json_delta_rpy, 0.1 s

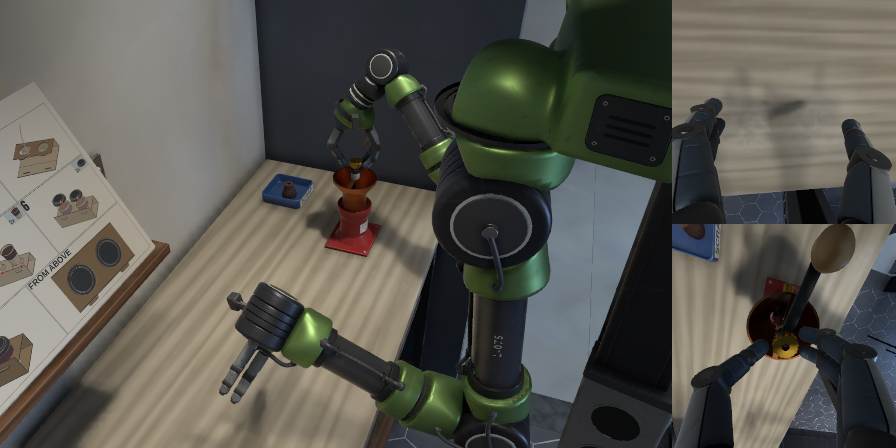R 550 -299 225, -3 -3 -100, -83 -56 4, 33, tips 0 -26 145, 12 25 146, -12 25 147. L 420 242 150, 38 3 -93, 9 -100 1, 126, tips 0 75 145, 12 -74 147, -12 -74 147. Base. Camera -71 783 976, 42 -68 -60, -85 -53 1

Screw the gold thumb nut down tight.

{"right": {"position": {"x": -0.3, "y": 0.0, "z": 0.0}, "grip": 0.27}}
